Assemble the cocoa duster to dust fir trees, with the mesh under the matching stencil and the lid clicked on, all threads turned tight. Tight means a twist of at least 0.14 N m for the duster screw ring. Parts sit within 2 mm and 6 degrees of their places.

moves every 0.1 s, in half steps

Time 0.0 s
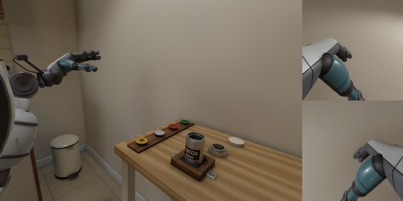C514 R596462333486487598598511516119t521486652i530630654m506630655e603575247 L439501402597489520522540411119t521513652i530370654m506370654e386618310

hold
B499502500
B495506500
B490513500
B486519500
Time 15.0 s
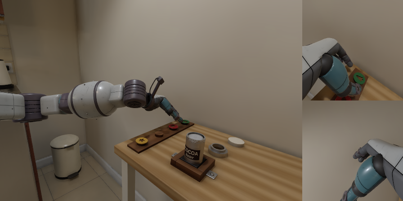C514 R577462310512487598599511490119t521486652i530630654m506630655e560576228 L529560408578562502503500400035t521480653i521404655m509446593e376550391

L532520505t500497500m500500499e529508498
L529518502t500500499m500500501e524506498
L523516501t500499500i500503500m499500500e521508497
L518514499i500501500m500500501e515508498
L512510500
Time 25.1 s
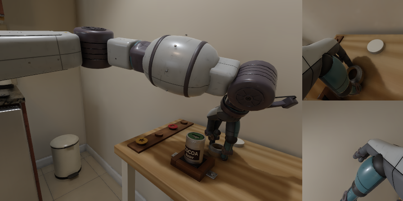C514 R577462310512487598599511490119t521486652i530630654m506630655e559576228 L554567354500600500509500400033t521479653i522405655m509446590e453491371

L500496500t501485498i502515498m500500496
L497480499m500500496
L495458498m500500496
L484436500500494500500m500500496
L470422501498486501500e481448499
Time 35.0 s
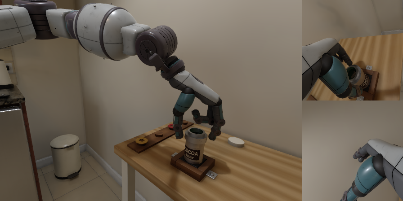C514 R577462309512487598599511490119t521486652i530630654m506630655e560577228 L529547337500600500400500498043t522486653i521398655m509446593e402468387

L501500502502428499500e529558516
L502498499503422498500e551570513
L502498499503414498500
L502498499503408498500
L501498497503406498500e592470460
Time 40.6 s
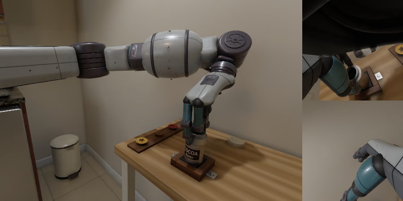C514 R577462310512487598599511490119t521486652i530630654m506630655e560577228 L529547337499600498568503574033t521479654i522407655m509444579e446501378

Lt500501500i500499500
L500502500503494501500
L500502500503476501500i500499500e483494510
L500502500502456499500t500501500i500499500
L498500501501432497500t500504500i500496500e439496534
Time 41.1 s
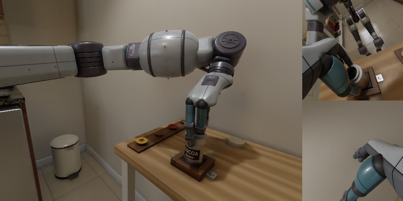C514 R578462309512487598599511490119t521486652i530630654m506630655e560576228 L530547337499600499553501585036t521481654i522405655m509444579e442501380

L497502502499414498500t501507500i500492500m500501506
L497498502499408498500i500494500m500502509e407492543
L498500501498406497500t500502500m500502509
L500498500500406496500t500499500m500500507e398474535
L498500501500406496500m500499505
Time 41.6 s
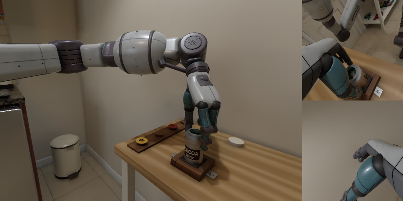C514 R577462310512487598599511490119t521486652i530630654m506630655e560577228 L529547337500600500472500596044t521487654i522398655m509447589e419497390

Re501500502 L498496501500410496500e413450517
L498498501499416494500m500500502
L500496500499424494500e443432497
L500498500498432497500
L500498500501436497500e473416481
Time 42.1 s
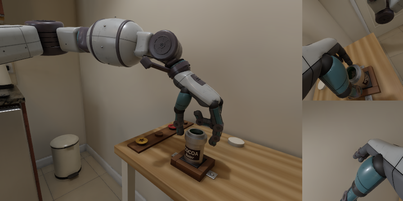C514 R577462310512487598599511490119t521486652i530630654m506630655e560577228 L529547337501600501414500551043t522486654i522398655m509446593e403481391

L500498500501438497500
L500496500501442497500
L500500500501442497500e502468487
L499500498501438497500e512520505
L500500500501432497500e525558516
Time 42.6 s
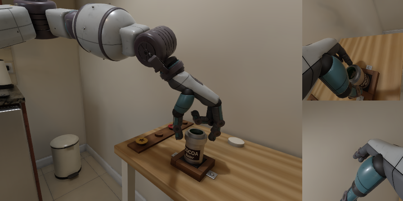C514 R577462309512487598599511490119t521486652i530630654m506630655e560577228 L529547337501600501400501497043t522486654i522398655m509446593e402470387

L503500501503424498500e544550509
L502500499503416498500
L503496498503410498500e581474468
L503496496503408498500e591464458
L502498499504406500500e600462448
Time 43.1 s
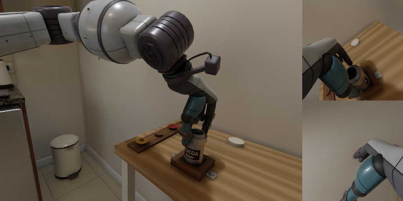C514 R577462309512487598599511489119t521486652i530630654m506630655e560577228 L529547337500600502432502427043t522486654i522398655m509446593e418472384

L500500500503406501500
L500500500503406501500e595468440
L500500500503406501500e591472437
L502498499504408500500
L501500497504422503500e567506460
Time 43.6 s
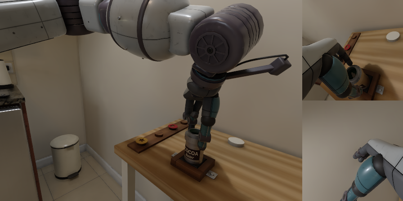C514 R577462309512487598599511489119t521486652i530630654m506630655e560576228 L529547337499600502512502401043t522486654i522398655m509446593e441467370

L500500500502440503500e547490462
L500498500501466502500
hold
L498500501
hold
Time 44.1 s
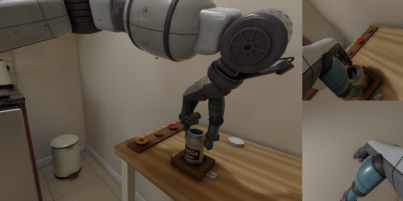C514 R577462310512487598599511490119t521486652i530630654m506630655e560577228 L529547337497600502539503408043t522486654i522398655m509446593e447466366

hold
hold
L500500500500502500500t500497500i500503500
L500500500500506500500t500494500i500507500
Lt500491500i500510500
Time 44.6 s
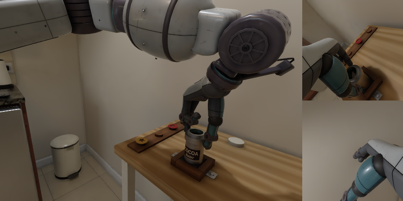C514 R577462310512487598599511490119t521486652i530630654m506630655e560577228 L529547337497600502537503407039t522484654i522401655m509446593e447466366

L500500500500502500500t500500499i500501500
L500500500500502500500t500496499i500504499m500500499
L500500500500506500500t500489498i501511498m500500496
L500500500500524500500t501481497i502519497e486488503
L499500498500544500500m500500496
